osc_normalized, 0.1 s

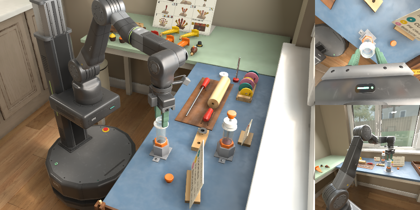R 659 -139 162, -1 0 -100, 90 -43 -1, 46. Camera 1196 -822 852, -51 63 -58, 78 63 0

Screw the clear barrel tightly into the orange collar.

[0.000, 0.000, 0.000, 0.001, 0.001, 0.319, 0.42]
